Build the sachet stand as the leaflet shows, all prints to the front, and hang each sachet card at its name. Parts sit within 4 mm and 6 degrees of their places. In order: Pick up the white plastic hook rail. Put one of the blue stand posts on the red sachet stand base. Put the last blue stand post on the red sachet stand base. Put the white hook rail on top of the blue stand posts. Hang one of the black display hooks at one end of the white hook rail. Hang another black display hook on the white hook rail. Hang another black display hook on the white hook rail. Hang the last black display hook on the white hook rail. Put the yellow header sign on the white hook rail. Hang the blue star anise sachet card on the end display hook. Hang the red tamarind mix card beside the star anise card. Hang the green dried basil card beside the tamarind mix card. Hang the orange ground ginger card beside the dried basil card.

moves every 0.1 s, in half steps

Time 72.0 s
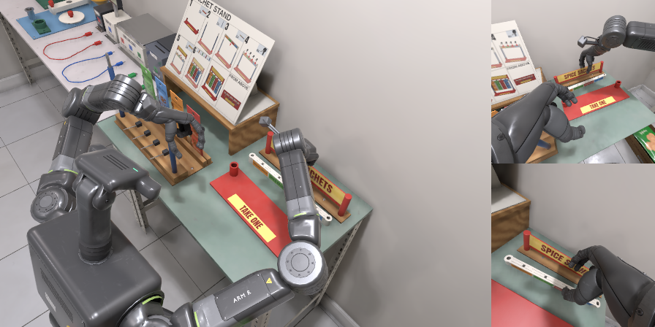C549 R544710434488598513573500568043t515517624i524575626m506575625r490540566l479539560e537676333 L468683421528589463418502444047t515485624i524424625m506422625r490460566l479461560e384688463

R500518500t501514498i499492499m500493498r500500497l500500497 L456494507538570498500t500493499i500503499m500504499r500500499
R501522502t500502500i500498500m500498500r500500499l500499500 L454496508538570495500t500502500i500497500m500499500r500500501l500500501e475524503
R501524502t500497501i500502501m500502501r500500501l500500501 L454498511539570492500e474522501
R501526502 L454500511537570491500
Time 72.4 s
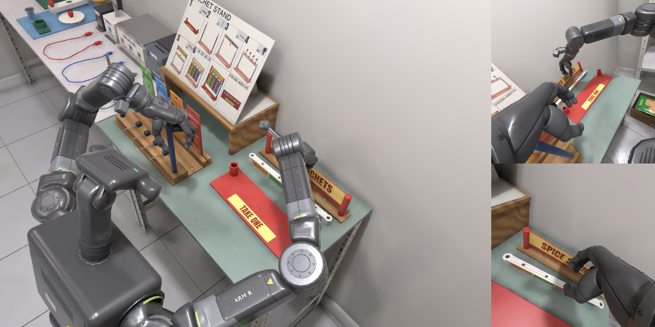C549 R545713435488598513573500568031t516524624i523570625m506571625r490540565l479539559e538679333 L460683423517595475402512483042t515481624i523424625m506424625r490460566l479461559e379693463

R501526502i500503500 L453502513538570488500
R502530503 L453506513537568484500
R502532503e501510509 L454510515538568481500
R502532503 L457514518538566478500
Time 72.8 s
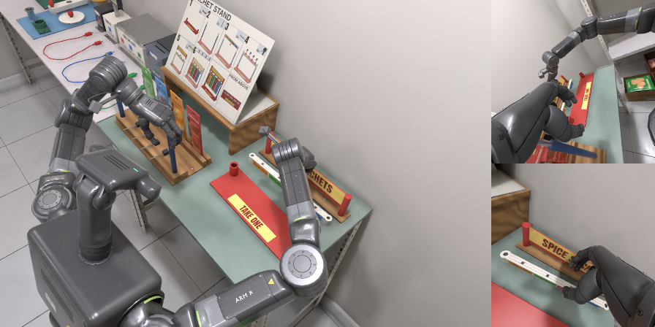C549 R545720436488598513573500568040t515519625i524574625m506574625r490540566l479539560e538681334 L450684427519598493409520537046t515483624i523423625m506422625r490460566l479461560e374699464

R502532503 L457518523538566474500
R501530502500502500500 L460520526537564469500
R501530502 L460526530537562466500e453548489
R501528502 L464530535538560461500
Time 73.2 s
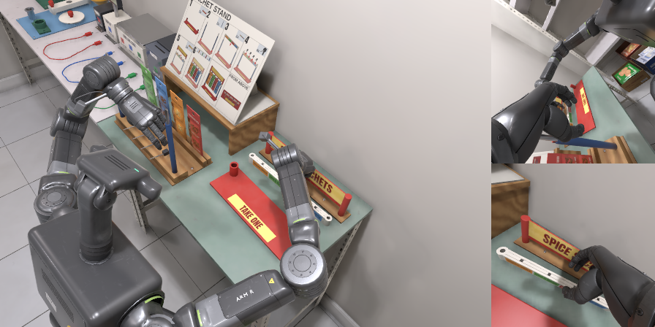C549 R545726437488598513574500568040t515519625i524574625m506574625r490540566l479539560e539683334 L443688433538592505439521576046t515483624i523423625m506422625r490460566l479461560e367708463

R501526502 L466534539538556456500
R501524502 L470538541537552452500
R501518502 L474540543539548451500
R503512500 L481544543537542452500
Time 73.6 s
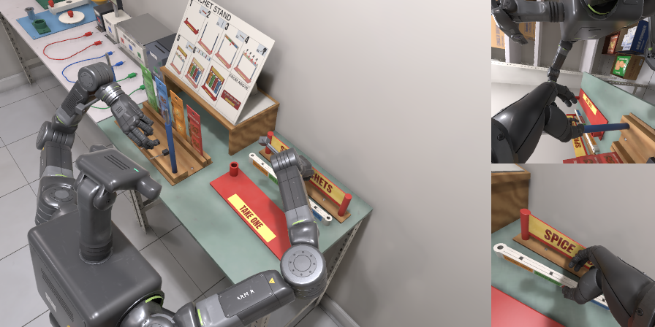C549 R546732438488598513574500568040t515519625i524574625m506574625r490540566l479539560e539686335 L438695441567574508475513596046t515483624i523423625m506422625r490460566l479461560e355719457

R502508499 L492544537533536457500
L510540525522524472500
L524532513512514486500
L521518502505504497500
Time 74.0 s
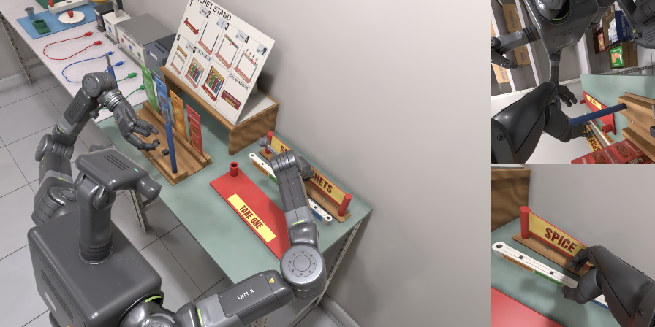C549 R546733438488598513574500568040t515519625i524574625m506574625r490540566l479539560e539687335 L439702447583556505494501600046t515483624i523423625m506422625r490460566l479461560e354729455

L509506499502500499500
hold
hold
hold
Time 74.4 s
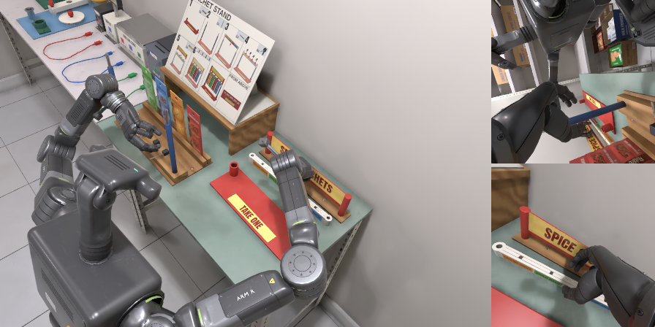C549 R546733438488598513574500568040t515519625i524574625m506574625r490540566l479539560e539687335 L441703447583556505494500600046t515483624i523423625m506422625r490460566l479461560e354730454

hold
L499496496
R500498497 L501494494
R502498496
hold
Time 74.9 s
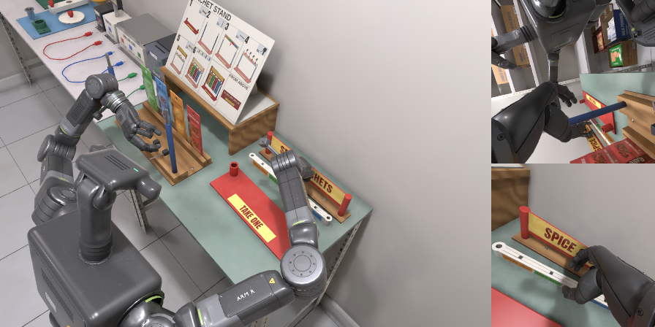C549 R546733438488598513574500568040t515519625i524574625m506574625r490540566l479539560e539687335 L441702447583556505494500600046t515483624i523423625m506422625r490460566l479461560e354730455

L499498496
hold
R499498498t500502500i500499500m500499500
R499506498t500506500i500495500m500495500
R499518498
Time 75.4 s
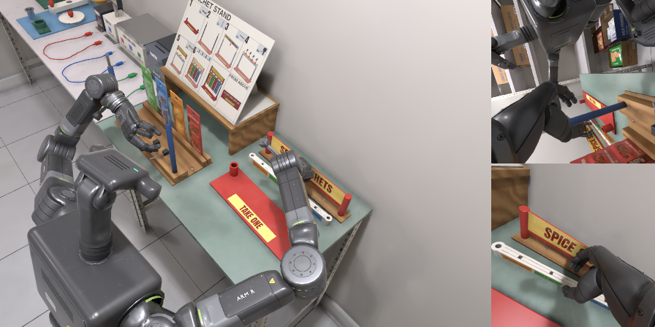C549 R546733438488598513574500568037t515521625i524573625m506573625r490540566l479539560e539687335 L441702447583556505494500600046t515483624i523423625m506422625r490460566l479461560e354730455

R499530498t500505500i500495500m500495500
R499534498502498499500t500505500i500495500m500495500
R498534497t500504500i500495500m500495500e503514500
R498532497t500505500i500495500m500495500e501510502
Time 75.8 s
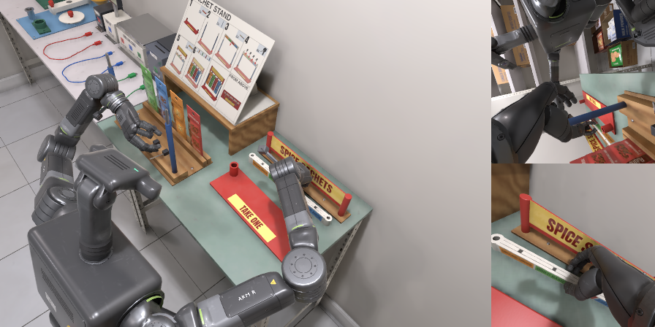C549 R546741438489598513573499568022t516528625i524565626m506565625r490540566l479539560e540690335 L441703447583556505494500600046t515483624i523423625m506422625r490460566l479461560e354730455

R498522497t499505500i500495500m500495500
R499512498t499505500i500495500m500495500
Rt500501500i500499500m500499500
R500500497t501507497i499497498m500497498r500500499l500500499
